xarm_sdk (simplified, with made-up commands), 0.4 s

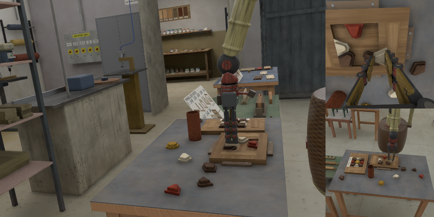R 459 55 79, 1 1 -100, -13 99 1, 28. Base. Camera 171 1156 469, 45 -86 -22, -89 -44 -11
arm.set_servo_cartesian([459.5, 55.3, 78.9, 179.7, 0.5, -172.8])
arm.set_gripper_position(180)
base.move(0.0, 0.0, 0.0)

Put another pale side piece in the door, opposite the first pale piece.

arm.set_servo_cartesian([441.2, 31.4, 63.9, 180.1, 0.2, -173.1])
arm.set_gripper_position(142)
base.move(-0.1, 0.0, 0.0)
